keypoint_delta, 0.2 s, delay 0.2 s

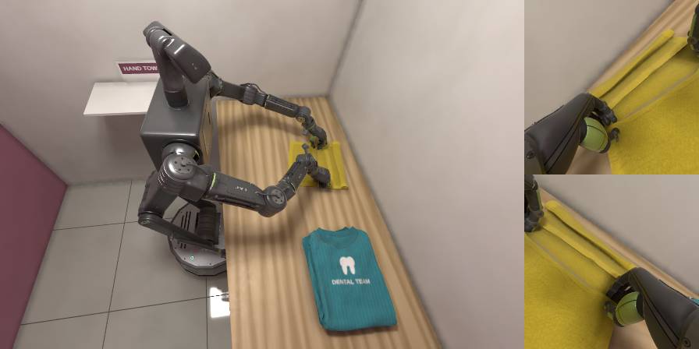R 351 1005 664, 3 100 5, 100 -3 3, 8, tips 16 41 121, 21 61 123, 4 66 124, -13 64 121, -28 66 109. L 371 1005 890, 3 100 -5, -99 4 14, 12, tips 16 -38 122, 21 -63 124, 4 -66 124, -12 -64 122, -28 -66 109. Base. Camera 1020, 6 82 57, 100 -7 0

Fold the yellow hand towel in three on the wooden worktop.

R499505500508499500492499500t501507498i500494499m500494499r500496500l500496500 L500505500511499499487500503t500493498i499506499m500504500r500503500l500503500 B500500500
